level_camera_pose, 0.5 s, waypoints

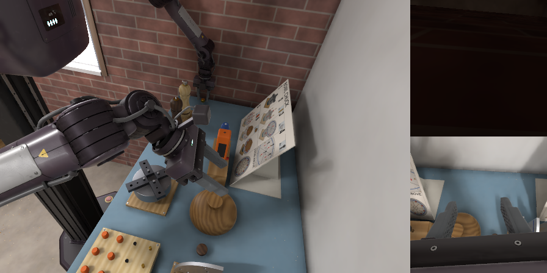R 60 362 276, 74 67 -4, -6 0 -100, 60. L 38 653 1027, 0 100 0, 97 0 -24, 41. Base. Camera 680, 5 67 74, 100 -8 0
R515590319574567496494500400060 L509663507500600500597500476041 B500500500

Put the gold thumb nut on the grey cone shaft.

L510665507500600500597500476032
